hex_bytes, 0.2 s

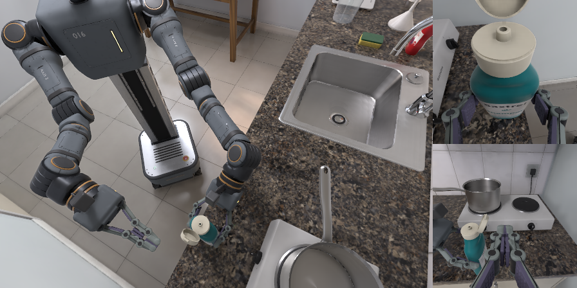R -158 443 37, 81 33 -49, -52 0 -85, 0. L -67 586 73, -47 57 -68, -82 0 57, 74. Camera 692, -5 86 50, 100 6 0

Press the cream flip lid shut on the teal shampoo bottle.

800800800800800800FF67F280481280080080079F
